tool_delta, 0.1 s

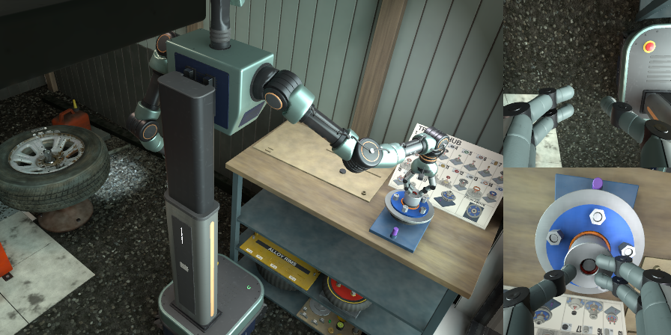R 684 1003 1181, 2 100 -1, -90 2 44, 20, tips 0 -21 144, 12 17 144, -12 16 144. L -293 1371 1514, -10 99 6, 73 12 -67, 30, tips 0 24 145, 12 -23 147, -12 -23 147. Base. Camera 2028, 4 62 79, 100 -6 0

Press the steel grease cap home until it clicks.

R501503515497501500490t500506499i500500501m500501501 L501502498500500500501t500500500i500500500m500500500 B500500500
